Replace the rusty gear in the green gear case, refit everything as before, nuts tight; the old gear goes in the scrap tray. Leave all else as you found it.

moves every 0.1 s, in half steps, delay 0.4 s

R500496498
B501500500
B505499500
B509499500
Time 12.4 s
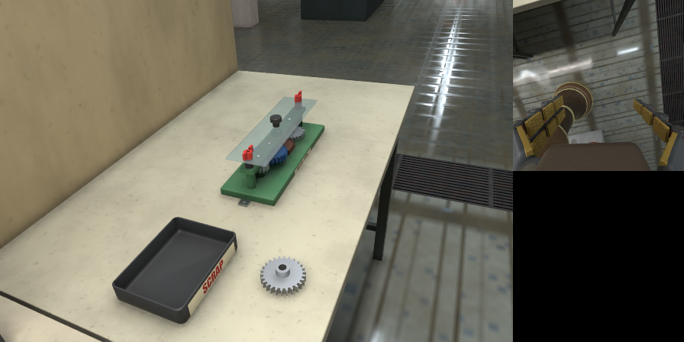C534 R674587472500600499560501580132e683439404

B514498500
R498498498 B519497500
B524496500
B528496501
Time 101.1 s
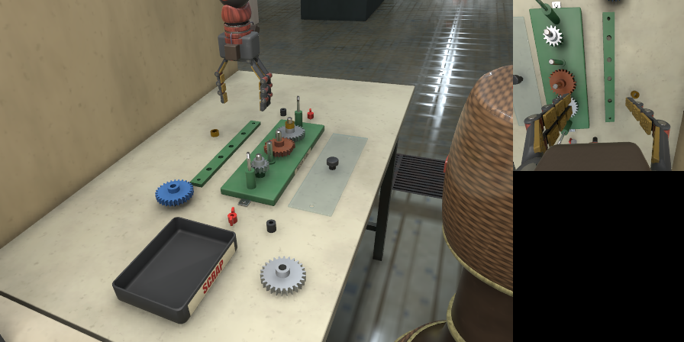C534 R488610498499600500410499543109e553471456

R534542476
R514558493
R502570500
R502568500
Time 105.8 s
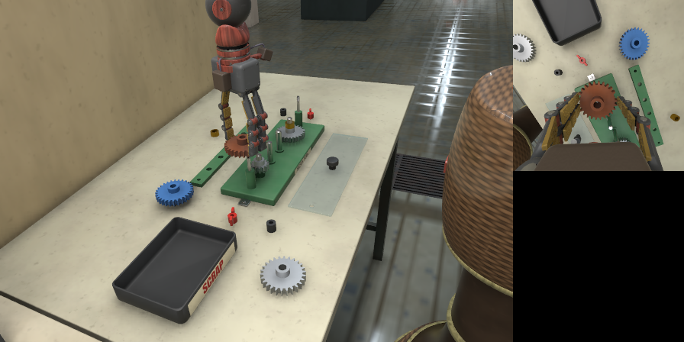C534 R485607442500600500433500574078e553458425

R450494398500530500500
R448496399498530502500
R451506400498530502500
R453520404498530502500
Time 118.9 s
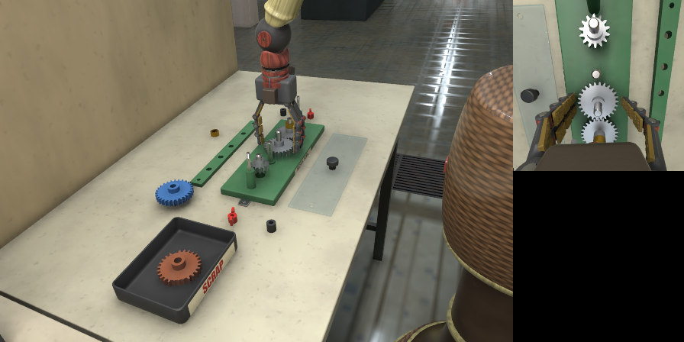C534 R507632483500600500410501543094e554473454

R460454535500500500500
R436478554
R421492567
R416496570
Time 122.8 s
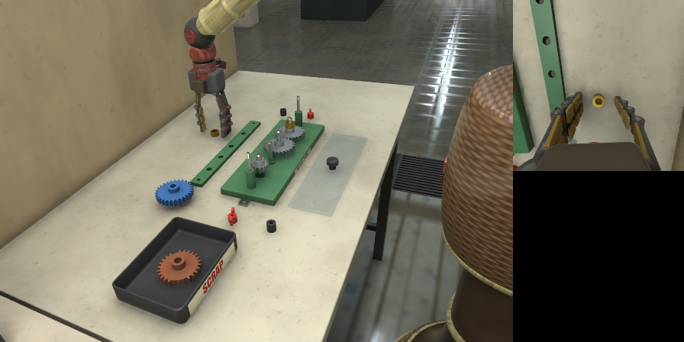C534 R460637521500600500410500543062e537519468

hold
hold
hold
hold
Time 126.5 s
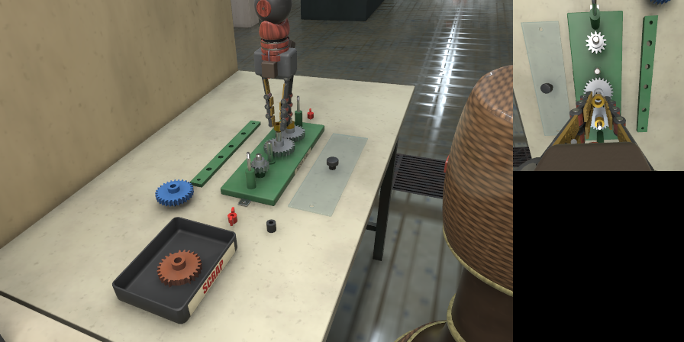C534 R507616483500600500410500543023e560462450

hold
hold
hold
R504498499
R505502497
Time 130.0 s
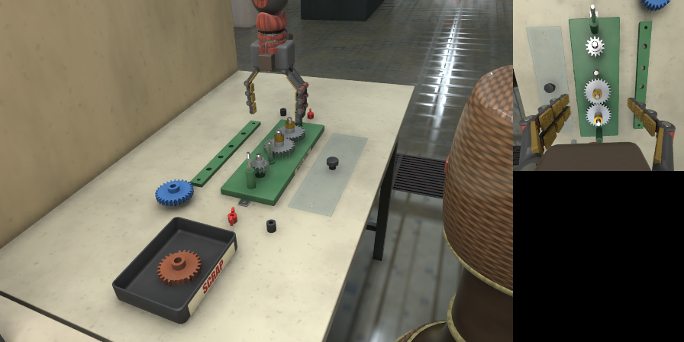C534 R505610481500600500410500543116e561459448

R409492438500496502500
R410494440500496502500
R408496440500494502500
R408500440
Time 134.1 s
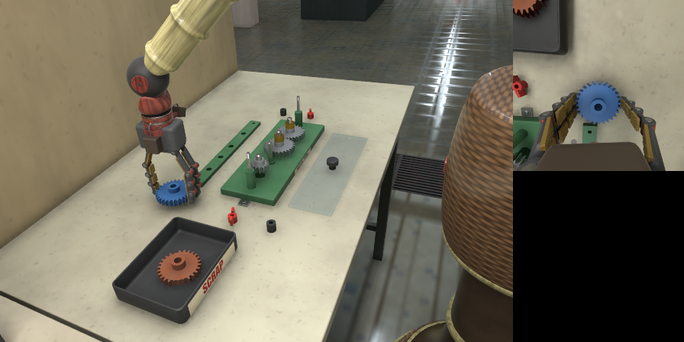C534 R443637442500600500406500533088e525502426

R506452501
R507414504
R516382510
R537376518
R558388526
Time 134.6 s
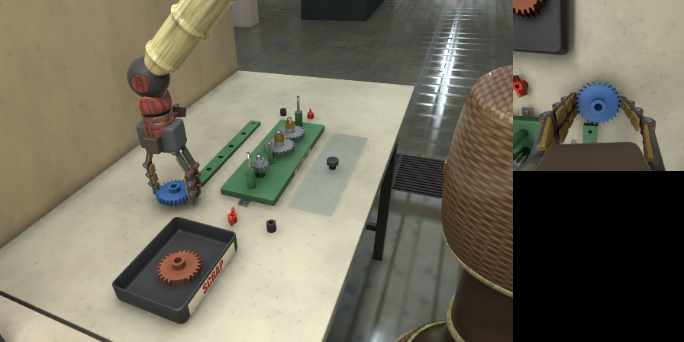C534 R444637442500600500406500533088e526502426

R578416537
R591438545
R600460549
R604474550
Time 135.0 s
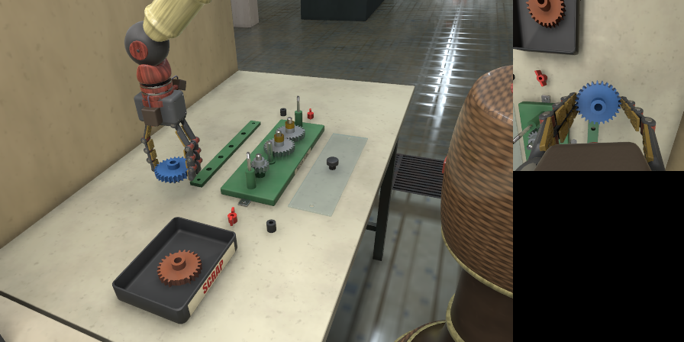C534 R447618444499600500406499533088e532486426

R608486551
R608492551
R608500551
R604506548
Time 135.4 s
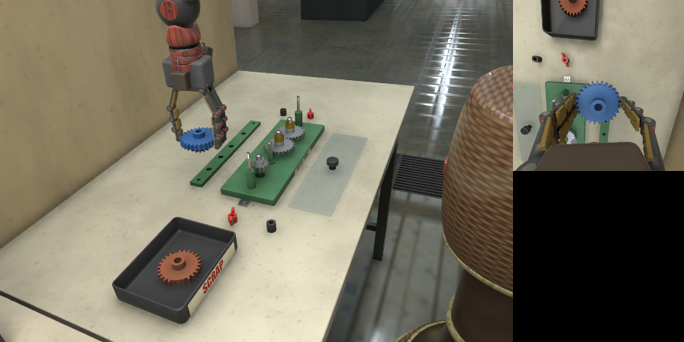C534 R464606452499600500406499533088e543469430

R591518542
R573526534
R545528522
R521524508
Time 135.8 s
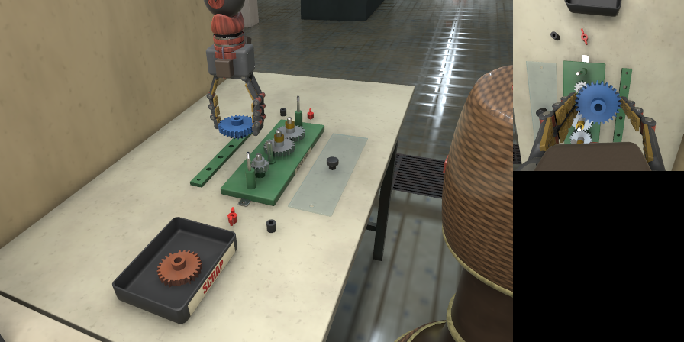C534 R485606462499600500406499533088e554460436

R504512503
R502504498
R502496500
Re480502510
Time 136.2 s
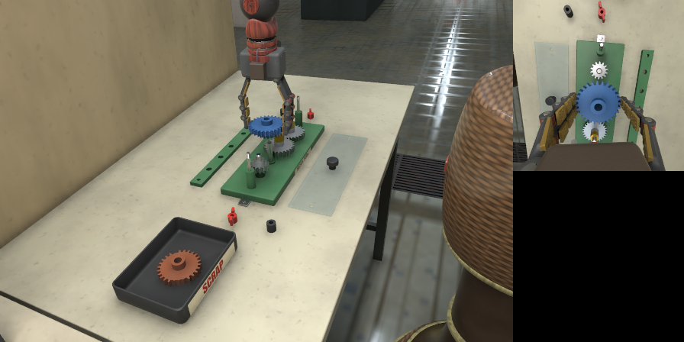C534 R500611469500600500406500533088e559459441

hold
hold
hold
hold
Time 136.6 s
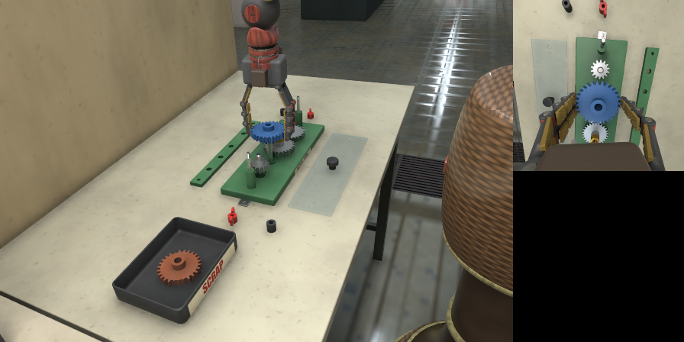C534 R501615469500600500406500533088e557461442

hold
R502494498
R502498500
R502506500
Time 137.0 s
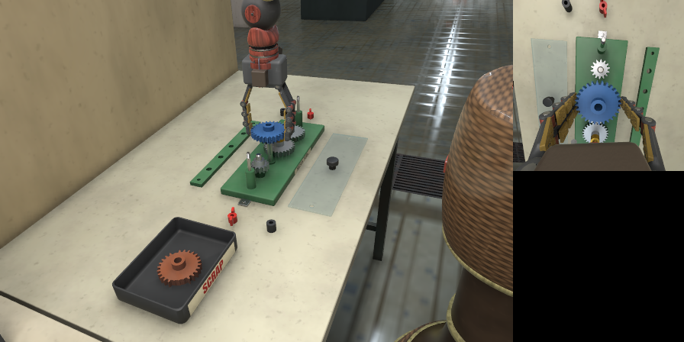C534 R500616469500600500406500533088e557461442

R502510500
R502520498
R502526498
R504530499
R502528500
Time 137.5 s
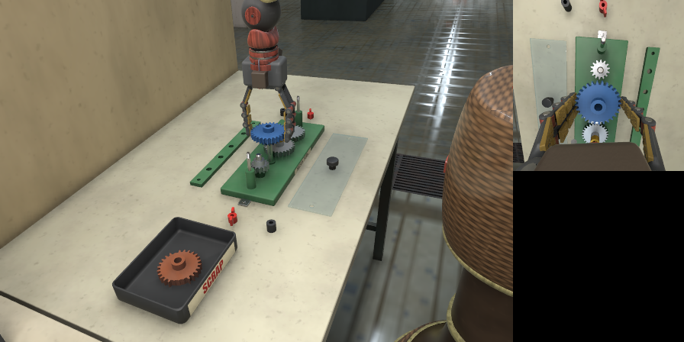C534 R500617469500600500406500533088e556462442

R504528501
R504526501
R504518499
R502506500
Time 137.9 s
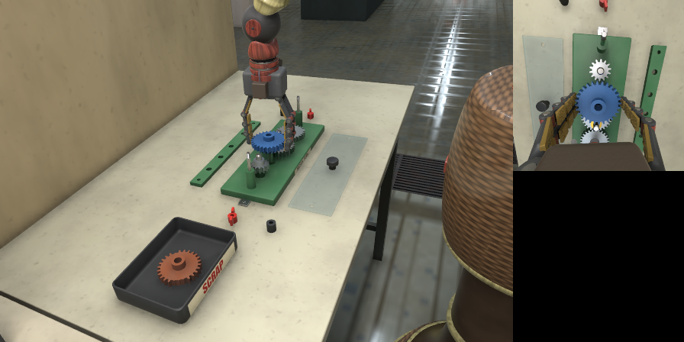C534 R500623469500600500406500533088e553466443

R502496500
hold
hold
R504498501500500500513
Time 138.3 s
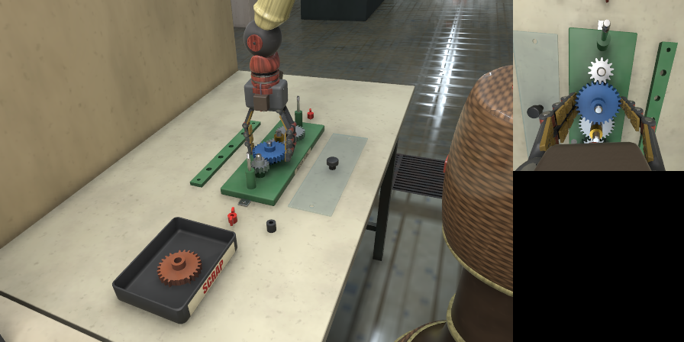C534 R500630469500600500406500533088e550471445

hold
hold
hold
hold
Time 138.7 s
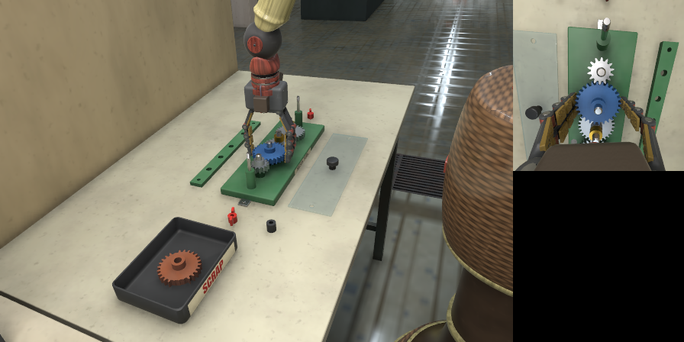C534 R500631469500600500406500533088e550472445

hold
R502498498
hold
R502486498
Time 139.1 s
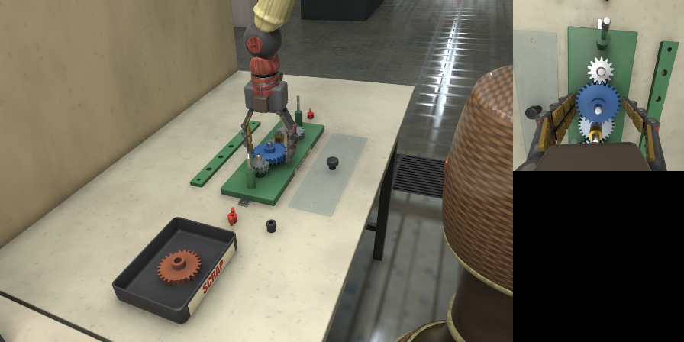C534 R500631469500600500406500533098e550472445

R504466501
R502442500
R504424501
R494424507
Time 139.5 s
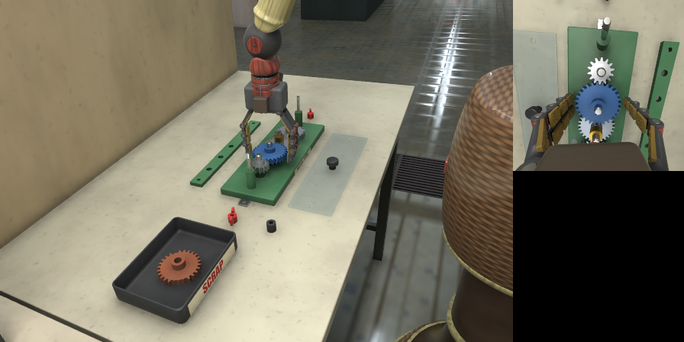C534 R500631469500600500406500533101e550472445

R479440522500502500500
R456462544498504498500
R434478564498506498500
R421490575500508500500
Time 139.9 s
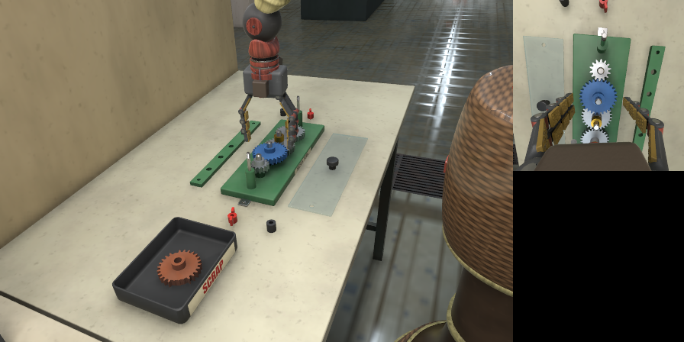C534 R500619469500600500406500533101e554465443

R419502575502508502500
R428524569502508502500
R438550561502508502500
R456570544500506502500
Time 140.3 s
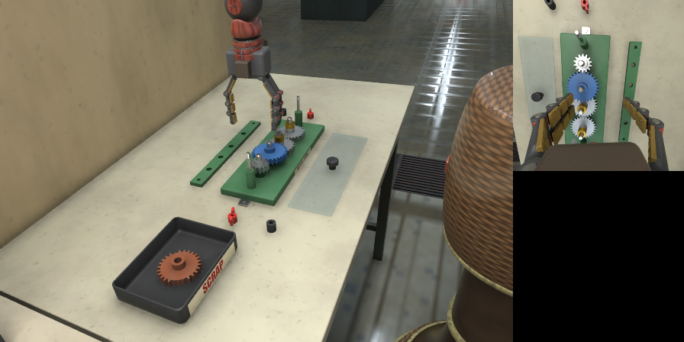C534 R490612479501600499407501536101e554465445

R474578525502506502500
R489566512502504502500
R500546502
R502524498
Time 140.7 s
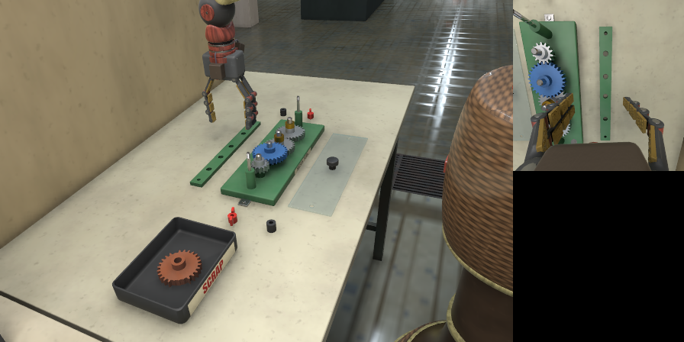C534 R475620493501600499409501541101e545478453

R505514497
R504506499
hold
hold
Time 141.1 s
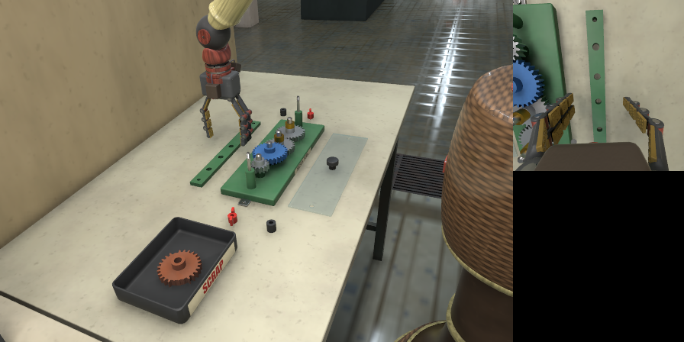C534 R472632495501600499410501543101e541491456

R502496500
hold
R502500500500500500460
R504508501500500500460
R504512501500500500460
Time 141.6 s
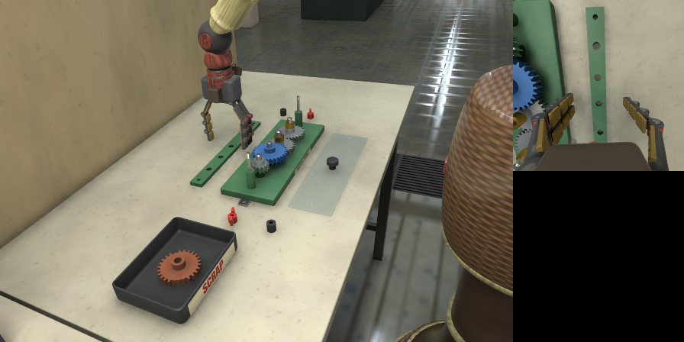C534 R472634495500600500410500543101e540493457

R504512501
R502508500500500500460
R502504500500500500460
R502500500500500502460
R502498500500500502460
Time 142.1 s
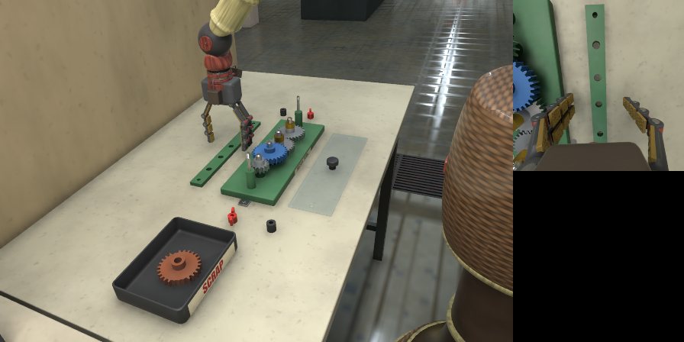C534 R472635495500600500410500543100e540494457

R504496501500500500460
hold
hold
hold
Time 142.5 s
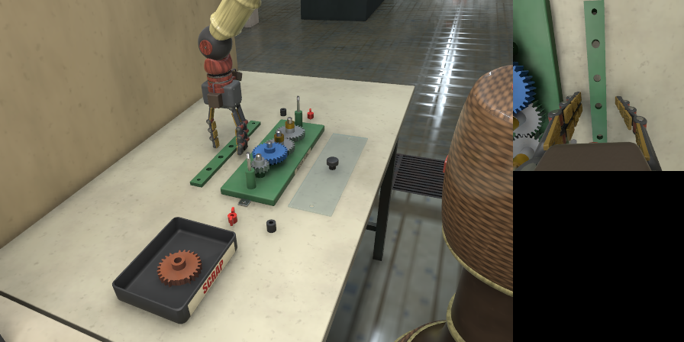C534 R472638495500600500410500543066e539496457

hold
hold
hold
R502496500500500500490
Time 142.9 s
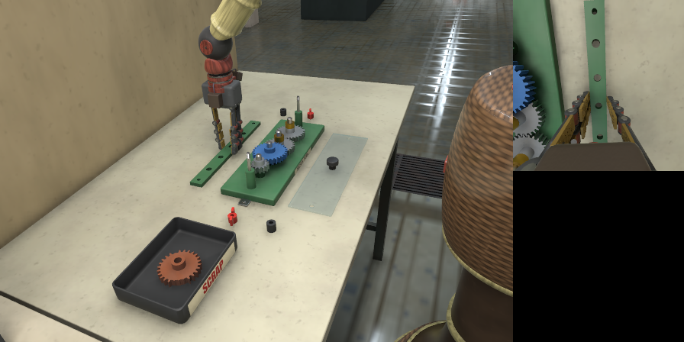C534 R472638495500600500410501543034e539496457

hold
hold
hold
hold
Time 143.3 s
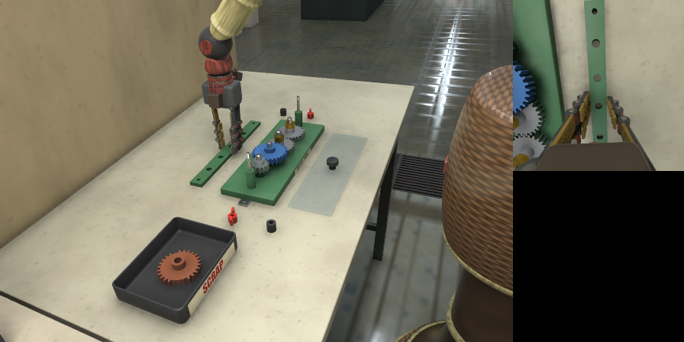C534 R472638495500600500410501543034e539496457

R502484498
R502464498
R504430501
R506394499
R517372495
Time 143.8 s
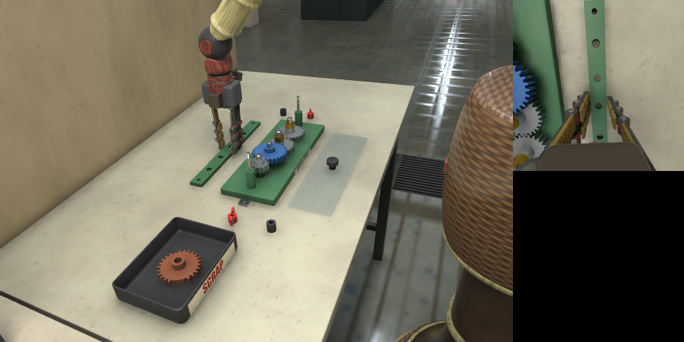C534 R472638495500600500410501543034e539496457

R527368489
R544380483500500500500
R565402473
R587430463
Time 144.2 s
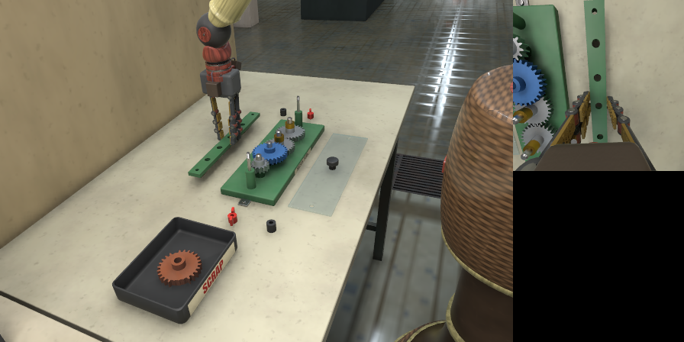C534 R473627495500600500410501543034e542487456

R603462456
R607490455
R598510459
R572520470
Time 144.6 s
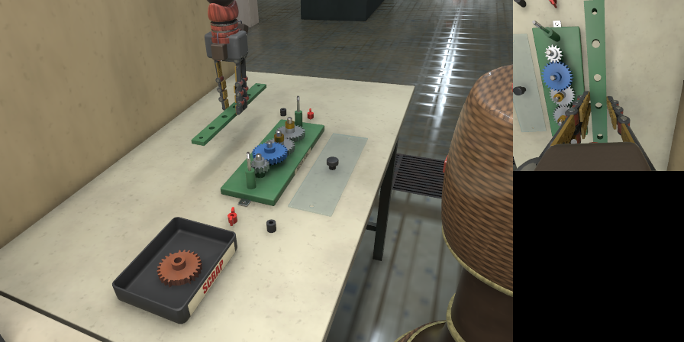C534 R481605491500600500410499543034e552467450

R540524484
R513518495
R504510499
R502500500
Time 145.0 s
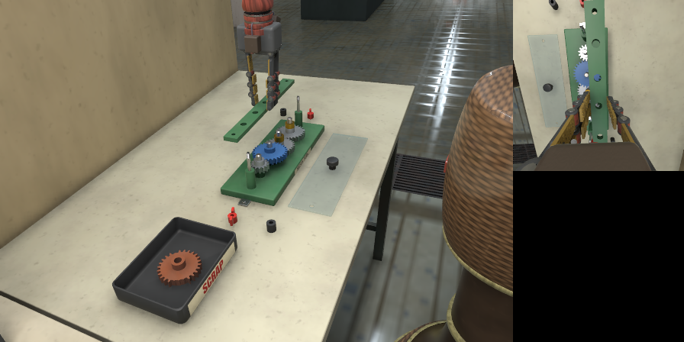C534 R501602482499600500410499543034e563455445

hold
hold
hold
Re486504509
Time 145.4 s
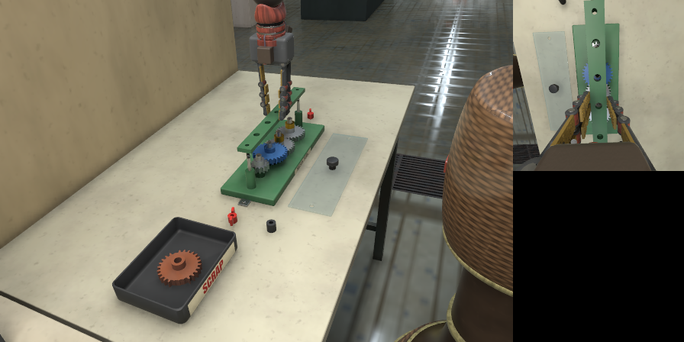C534 R505607480500600500410500543034e563456446

R502494500
hold
hold
hold
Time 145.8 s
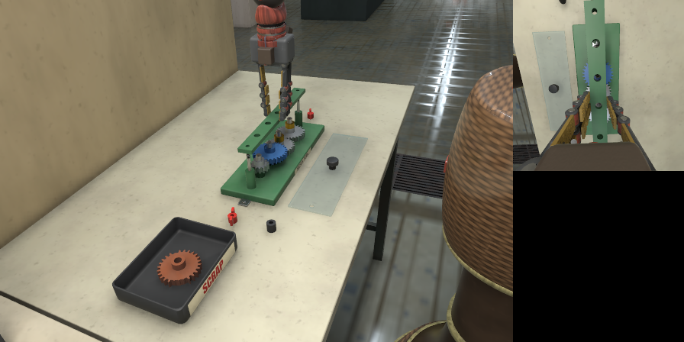C534 R506607480500600500410500543034e563456446

R504494501
R504498501
R504502501
R504502501
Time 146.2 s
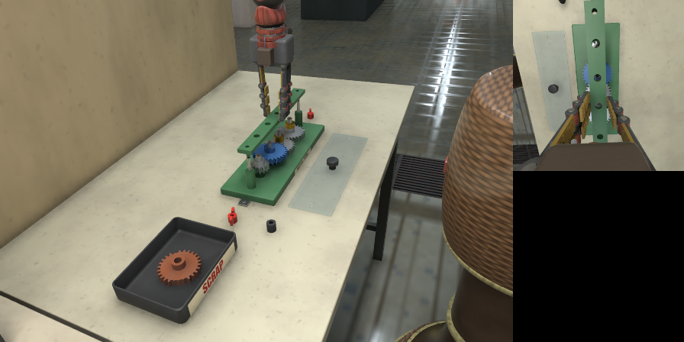C534 R505608480500600500410500543034e563456446

R504500501
R504498501500504502500
R502500500
R502502500500500500500
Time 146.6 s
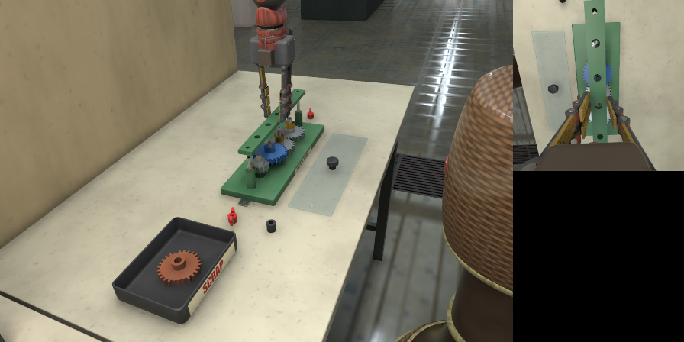C534 R506609480500600500410500543034e562457446

hold
hold
hold
hold
